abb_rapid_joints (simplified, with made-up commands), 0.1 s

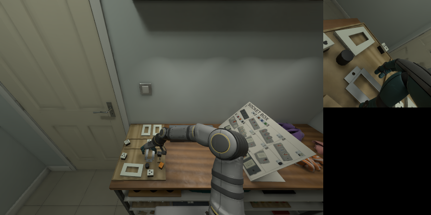R joints 23 40 51 107 8 27 -79, 444 235 35, 9 0 -100, 6 100 0, 66, tips 13 0 104, 21 78 105, 5 79 105. Torso joints 536. Base. Camera 28 159 677, 82 0 -57, 0 -100 0
MoveAbsJ [22.7,39.8,50.5,107.4,7.8,26.8,-79.0], v10, fine, tool0;
g_MoveTo 65.9;
Set_thumb [12.9,0.0,104.1];
Set_index [20.5,78.3,105.5];
Set_middle [5.4,78.8,105.1];
Set_torso [536.3];
Set_base [0.0,0.0,0.0];

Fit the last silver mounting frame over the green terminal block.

MoveAbsJ [22.0,41.9,49.5,107.4,7.0,25.2,-79.7], v100, fine, tool0;
g_MoveTo 66.1;
Set_thumb [12.8,-0.3,104.5];
Set_index [20.5,78.5,105.4];
Set_middle [5.4,78.1,105.2];
Set_base [0.0,-0.2,0.0];
